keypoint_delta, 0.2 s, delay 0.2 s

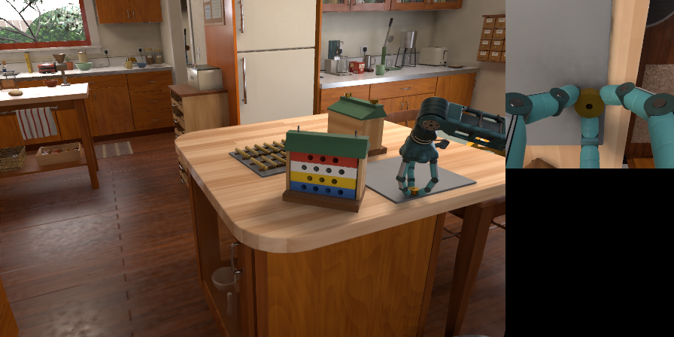R 440 443 927, 0 100 0, -14 0 -99, 24, tips 0 -21 152, 17 10 152, -17 10 152. Base. Camera 1377, -1 37 93, 100 3 0

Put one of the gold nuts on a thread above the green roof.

R500491500498500485502500515t500507497i491495496m509494495 B500500500
